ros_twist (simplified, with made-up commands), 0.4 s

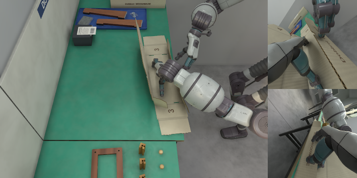R 604 83 865, 56 5 -83, -3 100 4, 82, tips 21 12 153, 30 105 155, 5 125 155. L 724 156 797, 20 1 -98, -9 100 -1, 119, tips 26 46 129, 30 -159 131, 9 -159 132. Base. Camera 850 945 1790, 0 -59 -80, -100 0 0

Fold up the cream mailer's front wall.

right_twist: {linear: {x: -0.087, y: -0.089, z: -0.035}, angular: {x: 0.21, y: -0.17, z: -0.09}}
right_gripper: {position: 0.099}
right_thumb: {thumb_x: 0.000, thumb_y: -0.017, thumb_z: 0.000}
right_index: {index_x: 0.000, index_y: 0.017, index_z: 0.000}
right_middle: {middle_x: 0.002, middle_y: -0.027, middle_z: 0.003}
left_twist: {linear: {x: 0.000, y: 0.000, z: 0.000}, angular: {x: 0.00, y: 0.00, z: 0.00}}
left_gripper: {position: 0.119}
left_thumb: {thumb_x: -0.008, thumb_y: -0.003, thumb_z: 0.003}
left_index: {index_x: 0.000, index_y: 0.000, index_z: 0.000}
left_middle: {middle_x: -0.009, middle_y: -0.004, middle_z: 0.001}
cmd_vel: {linear: {x: -0.001, y: 0.000}, angular: {z: 0.001}}
